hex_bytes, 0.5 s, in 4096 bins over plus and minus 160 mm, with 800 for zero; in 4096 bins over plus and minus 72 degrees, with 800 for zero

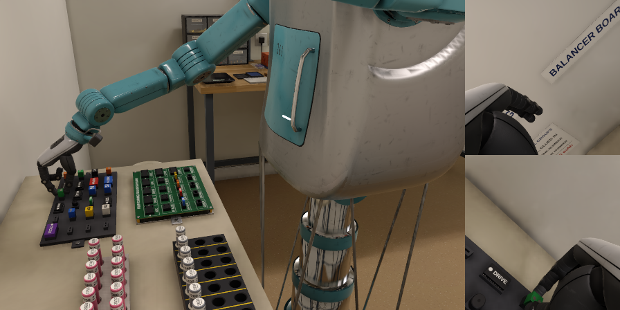R -416 442 824, 0 100 0, -97 0 -25, 1, tips 15 36 124, 16 59 125, 7 43 71. L -291 -30 637, 0 100 0, 97 0 25, 96, tips 15 12 123, 21 -106 124, 4 -106 125. Base. Camera 476, 0 39 92, 100 0 0

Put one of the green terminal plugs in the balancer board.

8577236918017F86E8FE68008138048037EA8058018027CA800800800800800800000800800800800800800800800800800800800
